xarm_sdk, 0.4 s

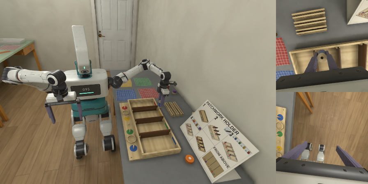R 430 -95 225, 0 0 -100, 0 -100 0, 128. L 259 570 107, -1 0 -100, 100 -7 -1, 34. Base. Camera 1092 82 803, -80 27 -53, 28 96 7
right.set_servo_cartesian([430.2, -95.1, 225.1, 180.0, 0.0, 0.0])
right.set_gripper_position(850)
left.set_servo_cartesian([259.1, 570.2, 106.5, -179.7, -0.2, 86.1])
left.set_gripper_position(226)
base.move(0.0, 0.0, 0.0)

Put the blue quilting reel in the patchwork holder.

left.set_servo_cartesian([317.7, 508.4, 106.6, -180.0, 0.1, 86.1])
left.set_gripper_position(160)
base.move(0.2, 0.0, 0.0)
